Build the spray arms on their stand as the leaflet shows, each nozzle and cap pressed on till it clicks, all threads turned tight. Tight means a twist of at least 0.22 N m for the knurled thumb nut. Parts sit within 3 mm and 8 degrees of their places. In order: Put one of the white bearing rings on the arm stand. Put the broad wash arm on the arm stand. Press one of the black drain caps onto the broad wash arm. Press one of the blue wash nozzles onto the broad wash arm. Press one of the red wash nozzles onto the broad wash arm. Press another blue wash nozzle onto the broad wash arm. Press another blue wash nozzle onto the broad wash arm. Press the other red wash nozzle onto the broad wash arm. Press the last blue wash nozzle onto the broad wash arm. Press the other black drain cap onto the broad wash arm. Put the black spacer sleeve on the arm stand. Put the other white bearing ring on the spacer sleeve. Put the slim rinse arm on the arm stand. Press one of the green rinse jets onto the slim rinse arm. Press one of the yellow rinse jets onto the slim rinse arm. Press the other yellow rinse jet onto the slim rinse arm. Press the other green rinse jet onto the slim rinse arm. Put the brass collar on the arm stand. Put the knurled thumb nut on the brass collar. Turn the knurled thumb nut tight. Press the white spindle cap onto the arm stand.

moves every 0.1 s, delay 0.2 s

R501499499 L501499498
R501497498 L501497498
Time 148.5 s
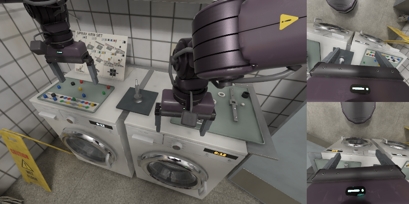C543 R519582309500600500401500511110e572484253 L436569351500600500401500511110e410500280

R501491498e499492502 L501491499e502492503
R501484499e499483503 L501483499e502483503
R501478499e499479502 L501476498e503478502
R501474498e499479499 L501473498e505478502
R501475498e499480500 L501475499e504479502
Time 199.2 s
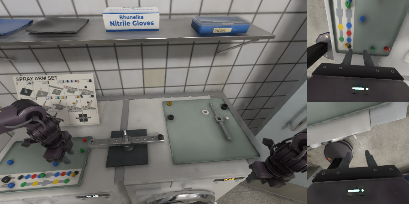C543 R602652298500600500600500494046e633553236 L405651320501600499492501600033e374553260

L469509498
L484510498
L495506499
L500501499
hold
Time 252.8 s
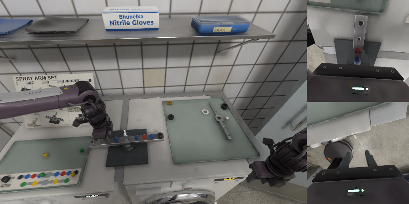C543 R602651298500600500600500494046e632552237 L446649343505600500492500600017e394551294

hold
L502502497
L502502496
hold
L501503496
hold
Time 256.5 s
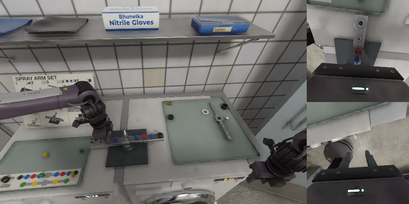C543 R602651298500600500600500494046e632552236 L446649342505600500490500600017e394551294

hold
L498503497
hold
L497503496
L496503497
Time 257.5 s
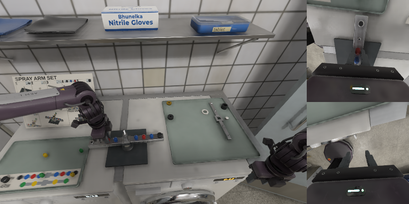C543 R601651298500600500600500494046e632552236 L445649342507600501491500600017e392551292

L495503499
L497504499500500501500
L498505498500500500500
L499505498500499499500
L499506498500499499500
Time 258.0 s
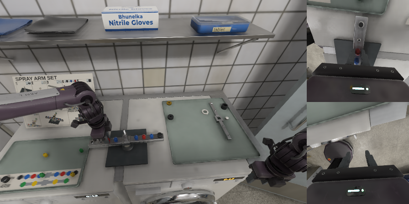C543 R601651298500600500600500494046e632552236 L445650343508600500491500600017e392552293

L500507498
L500507498500500500500
L500508498
hold
L501500500500500500500
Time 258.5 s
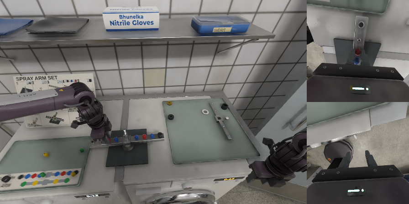C543 R602651298500600500600500494046e632552237 L445650343510600501490500600017e392552292

hold
hold
L501501499
hold
hold
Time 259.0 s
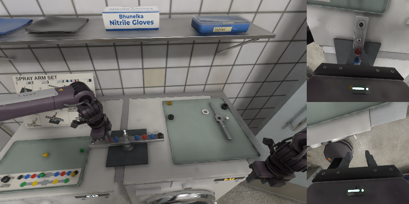C543 R602651298500600500600500494046e632552236 L445649343510600501490500600017e392552292

L503500499500501504500
L505500499500501509515
L506500499500501508500
hold
hold
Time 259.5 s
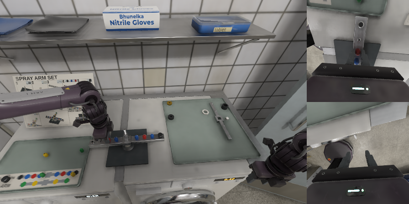C543 R602651298500600500600500494046e633552236 L446649343501600500491500600017e395551295

L500499498
L499493498
L498484498
L488481493
L473484487
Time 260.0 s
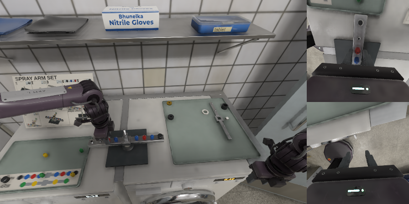C543 R602651298500600500600500494046e633552236 L446648342500600501492499600032e396551295

L461490482
L455496480
L452500479
L452502480
L453504480
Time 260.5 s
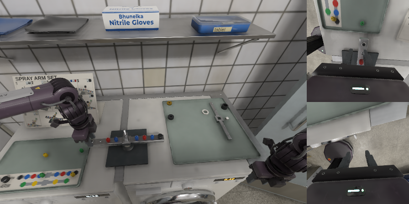C543 R602651298500600500600500494046e633552236 L428642335500600501492499600032e384550282

L454504480
L454504479
L453505479
L452505479
L453504480
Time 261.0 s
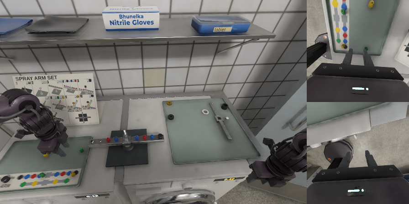C543 R602651298500600500600500494046e633552236 L401644324500600501492499600032e374553260

L453504480
L453504480
L453504480500501501500e500506484
L453504479e501507485
L453504479
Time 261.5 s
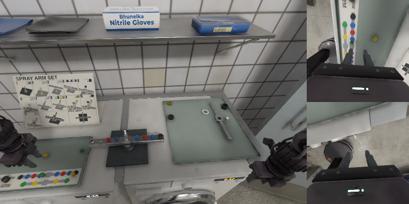C543 R602651298500600500600500494046e633552236 L375647314500600500492500600032e371555243

L453505480
L453506479500500500500
L454505481
L455505481
L458506482
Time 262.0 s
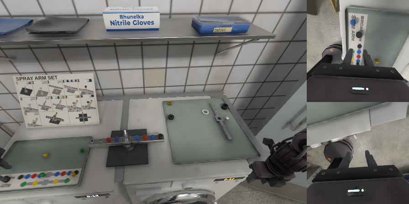C543 R602652298500600500600500494046e633552237 L348650303501600500493500600032e372558236

L469508486
L483510491
L494507496
L499502498
hold
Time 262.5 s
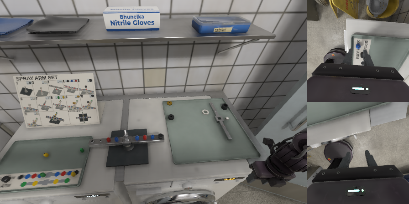C543 R602651298500600500600500494046e633552237 L331655296501600501493500600032e372556239

hold
L503507499
L504516500
L503518500
L502516500
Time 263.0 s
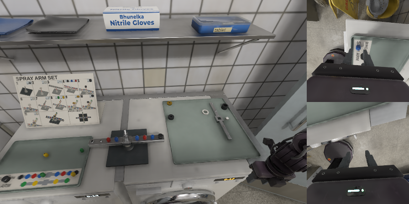C543 R602651298500600500600500494046e633552237 L331658296500600501493499600032e371556240

L501511499500500501500
L501506498
hold
hold
L502499499500500500468
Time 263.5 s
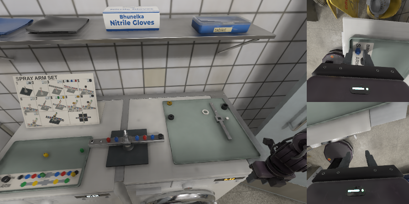C543 R602652298500600500600500494046e633552236 L331665296500600500493500600032e372556245

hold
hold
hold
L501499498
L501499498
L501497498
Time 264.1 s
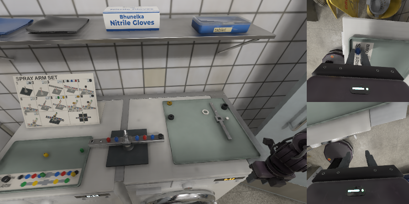C543 R602651298500600500600500494046e633552237 L331665297500600500493500600017e372556245

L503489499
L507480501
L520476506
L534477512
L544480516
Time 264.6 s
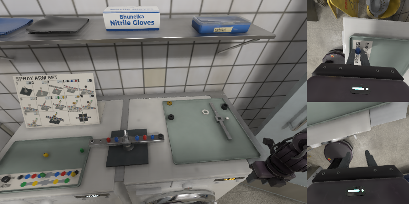C543 R602651298500600500600500494046e633552236 L332661297500600500493500600016e372556242

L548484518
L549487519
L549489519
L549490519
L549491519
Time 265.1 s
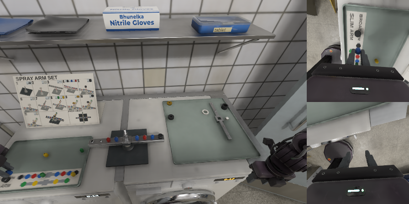C543 R602652298500600500600500494046e633552237 L354651306499600500493500600016e371556238

L550491518
L550491519
L549491519
L549491519
L549491519
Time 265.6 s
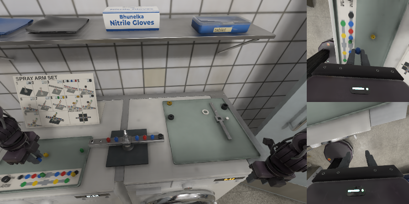C543 R602652298500600500600500494046e633552236 L381646318499600500493500600016e372555247

L549491519
Re498499507 L549490519e513493541
L549491519e516490541
L549491519
L549492519e524490543
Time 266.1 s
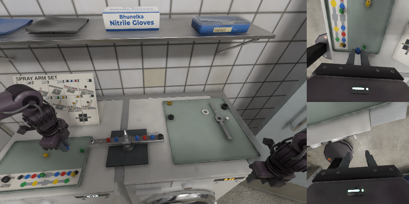C543 R602652298500600500600500494046e633552236 L408642329500600500493500600016e376553265

L547494518e528485542
L543496516e527486536
L529500510e519494524
L515505504e513499515
L506506501e508502509
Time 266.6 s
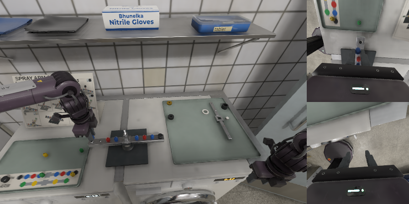C543 R602651298500600500600500494046e632553236 L433638340499600500493500600016e388546286

hold
hold
L501499498
L501500498500499500500
L501507499
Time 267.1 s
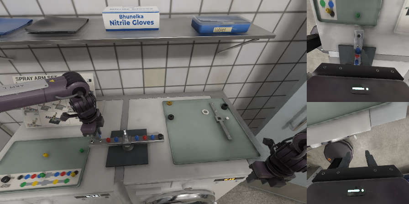C543 R602651298500600500600500494046e633553236 L437640341500600500493500600016e390546289

L500513499
L500513498
L500509498
L501506499
L501504499
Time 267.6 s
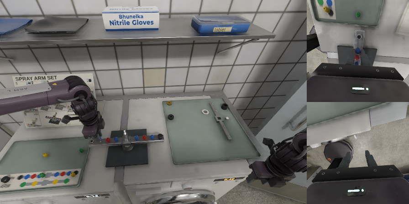C543 R602651298500600500600500494046e633553236 L437644341500600500492500600016e391548290

L501503498
L501503498
L500507498501500497500
L499510499501500495500
L500509499500500496500
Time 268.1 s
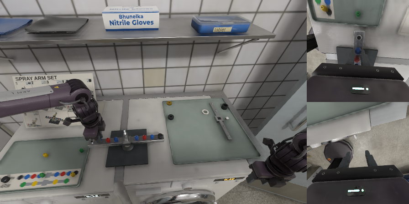C543 R602651298500600500600500494046e633553236 L437647341500600500492500600016e391549290

L500507498
hold
hold
hold
hold
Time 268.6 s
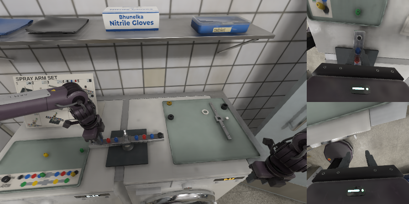C543 R602652298500600500600500494046e632553237 L436650342505600501492500600016e389550289

L500505498
L500506498
hold
L500506498
L500505498
L500506497
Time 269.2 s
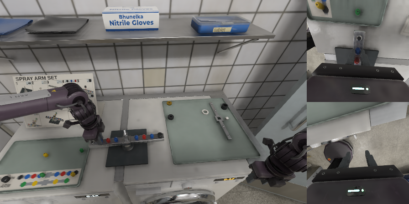C543 R602652298500600500600500494046e632553236 L436650342505600501492500600016e389551289

hold
hold
L500499497499501503500
L500494497499501506516
L500494498
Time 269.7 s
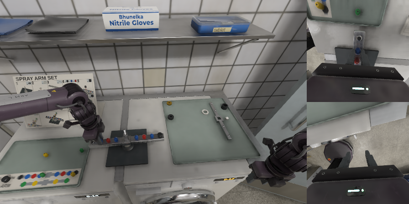C543 R602651298500600500600500494046e632553236 L436650342505600501492500600016e389551289

L500496498
hold
hold
hold
L502498499
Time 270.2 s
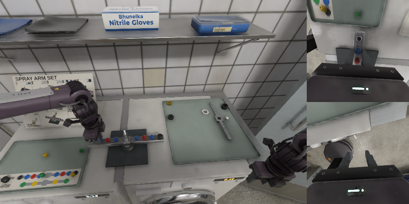C543 R602651298500600500600500494046e632553236 L436649341500600500493500600030e391550290

L501490498
L497483497
L482483491
L467487485500500500507
L457494481
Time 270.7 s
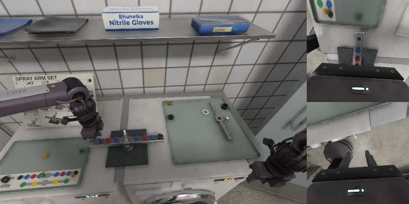C543 R602652298500600500600500494046e632553236 L434644340500600500493500600032e389548289

L453500480
L452503480
L453505480
L453506480
L452506480
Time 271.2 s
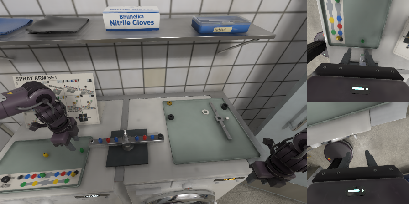C543 R602651298500600500600500494046e633553236 L410643331500600500493500600039e378550271

L452506480
L452507479
L452507479
L453507480
L453507480
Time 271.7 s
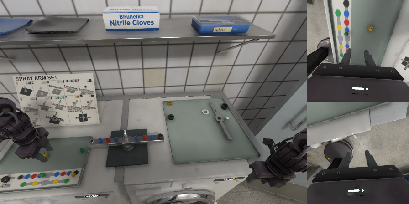C543 R602651298500600500600500494046e633553236 L383647320500600500493500600039e372555252

L452507480e500504490
L452507480e501506494
L453507480
L455508481
L460510482
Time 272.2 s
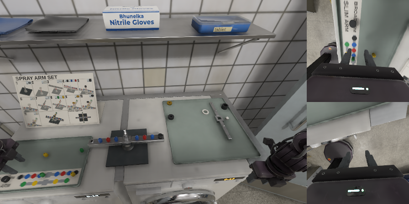C543 R602651298500600500600500494046e633553236 L356651310501600500493500600039e371557241

L473510488
L486510494
L495506497
hold
hold
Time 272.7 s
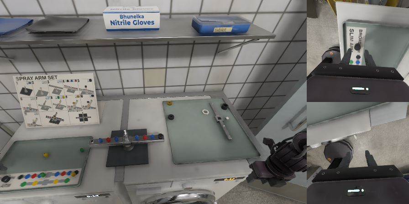C543 R602651298500600500600500494046e633553236 L340657304500600500493500600039e372557242

hold
hold
L503507498
L503515497
L502517497
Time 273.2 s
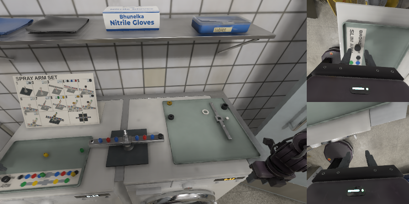C543 R602651298500600500600500494046e633553236 L340657304500600500493500600039e371557243

L502515498
L502511498
L502507499
hold
hold
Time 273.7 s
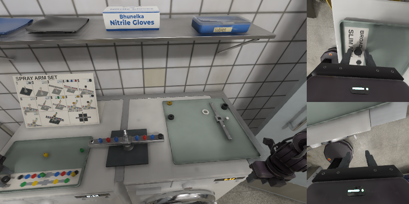C543 R602651298500600500600500494046e633553236 L341666303500600500493500600039e372556246

hold
L501499498500501500461
hold
hold
hold
hold
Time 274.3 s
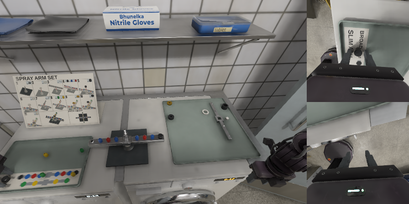C543 R602651298500600500600500494046e633553236 L341666303500600500494500600039e372556247

hold
L503494499
L505486500
L514481505
L530481510
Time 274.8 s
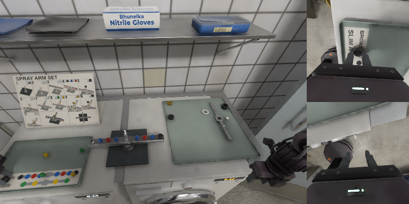C543 R602651298500600500600500494046e633553236 L341666303500600499494501600023e372556246

L542481516500499500500
L547482518
L549484519500500500500
L550486519
L550486519
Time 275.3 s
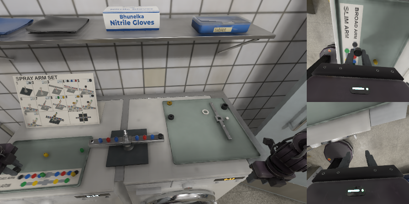C543 R602651298500600500600500494046e633553236 L357656311500600500493500600023e371556243

L549486519
L549486519
L549487520
L550487520
L550486519
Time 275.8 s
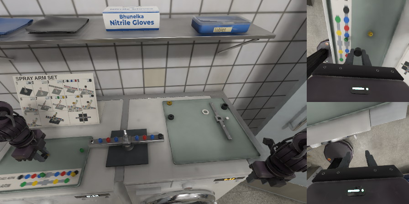C543 R602651298500600500600500494046e633553236 L384648322499600500493500600023e372555252

L549486519
L550487519
L549489519
L547491518e523489540
L537495514e520487532
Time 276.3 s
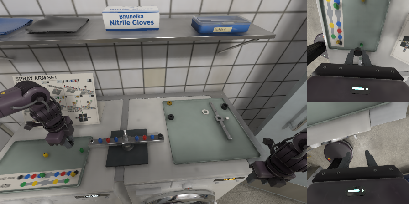C543 R602651298500600500600500494046e633553236 L411641333500600500493500600023e378552271

L522501509
L510505502
L503503499
hold
hold
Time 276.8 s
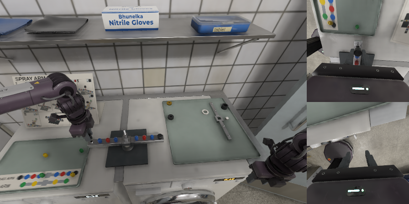C543 R602652298500600500600500494046e632553236 L427640340500600500493500600023e385548283

hold
L502504499
L501511499
L500515499
L499513498
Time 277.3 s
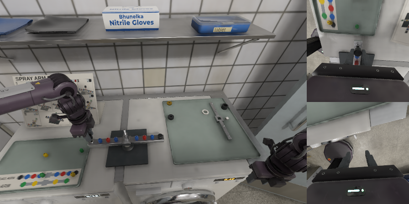C543 R602651298500600500600500494046e633553236 L427641341500600500493500600023e385549284

L500509498
L501506498
L501505499
L501504499
L501505498500500499500
